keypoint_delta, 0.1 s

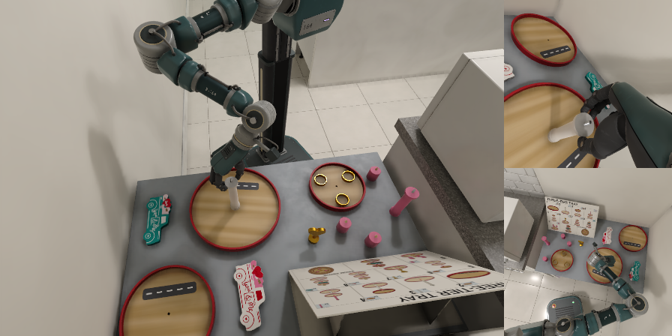R -81 654 417, 0 100 0, -88 0 -47, 32, tips 9 21 124, 24 69 126, 6 66 125, -10 44 56, -22 41 51. Base. Camera 1579, -2 81 58, 100 3 0

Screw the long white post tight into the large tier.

R501501499504500502496500497t500498500i500502500m500503500r500500500l500500500 B500500500
